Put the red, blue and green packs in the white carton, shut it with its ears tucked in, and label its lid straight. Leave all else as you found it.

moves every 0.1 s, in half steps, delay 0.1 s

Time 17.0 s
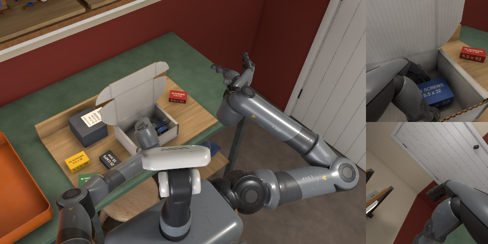C550 R555690475461509592592495539096t517487622i529606624m506607625r482607621e623708378 L492786476540585534563501423060t516491623i527415625m506414625r487460563e440738364

hold
Lr500500501
Lr500500501
L500498500
L499478502m500498500
L499452502
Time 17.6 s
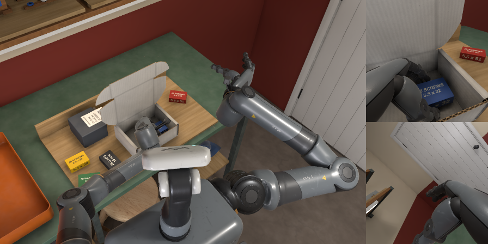C550 R555690475461509592592495539096t517487622i529606624m506607625r482607621e623709378 L492785476540585534563501423061t516491623i527416625m506412625r487460567e440737364

L500430500m500503500
L499416497e479468508
L499414490502496497500m500503500e473472503
L492422479506492494500e465486493
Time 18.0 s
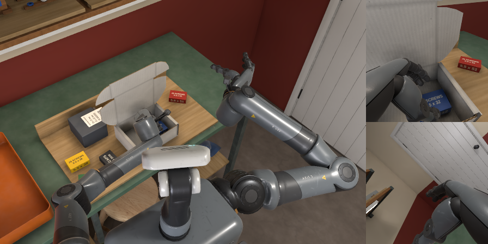C550 R555690475461509592592495539096t517487622i529606624m506607625r482607621e623708378 L491769476541585534564501423060t516491623i527416625m506414625r487460567e435732365

L470448452510490492500
L449472429511488490500
L433484424511488490500
L425482431508490491500e427524430
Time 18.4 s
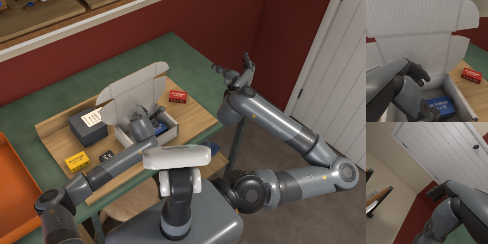C550 R555690475461509592592495539096t517487622i529606624m506607625r482607621e623709378 L484758465543579544570502429059t516491623i527416625m506415625r487460567e421737355

L420478442508492491500e432512430
L417474452508492491500e439506430
L414470457507492492500e445502431
L413466459507492492500e451498432
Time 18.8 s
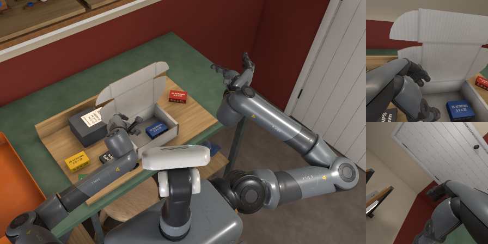C550 R555690475461509592592495539096t517487622i529606624m506607625r482607621e623708378 L466753453545573552575501434059t516491623i527416625m506415625r487460567e407739339

L412466460508490493500e454494432
L413466463508490493500
L419470464507492492500
L427476467507492492500
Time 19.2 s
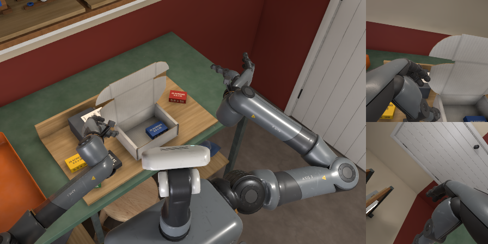C550 R555690475461509592592495539096t517487622i529606624m506607625r482607621e623708378 L446745444544567559580501439059t516491623i527416625m506415625r487460567e398737324

L444484472
L463490481e482484467
L480494491
hold
